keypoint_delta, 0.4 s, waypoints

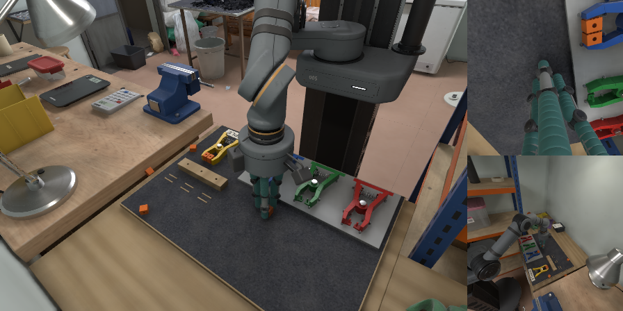R 38 497 402, 0 100 0, 15 0 99, 21. Base. Camera 529, -4 65 76, 100 7 0

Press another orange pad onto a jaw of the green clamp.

R506484503504499510499500486 B500500500
